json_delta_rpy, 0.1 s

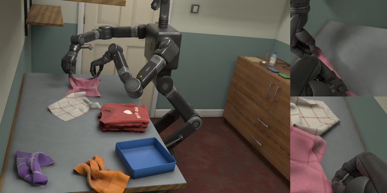R 589 37 80, 3 6 -100, 46 88 6, 0, tips 20 52 120, 21 62 127, 4 44 123, -13 48 122, -28 50 109. L 427 51 78, 4 -1 -100, -94 35 -4, 0, tips 16 -40 125, 21 -54 127, 4 -50 126, -13 -47 122, -28 -49 109. Base. Camera 636 1921 784, -26 -88 -40, -96 23 13

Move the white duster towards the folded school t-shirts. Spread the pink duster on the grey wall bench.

{"right": {"position": {"x": -0.7, "y": -9.8, "z": -4.4}, "rotation": {"roll": -0.4, "pitch": 0.6, "yaw": -0.2}}, "left": {"position": {"x": 0.9, "y": -10.2, "z": -1.6}, "rotation": {"roll": 0.0, "pitch": 0.3, "yaw": 0.5}}}
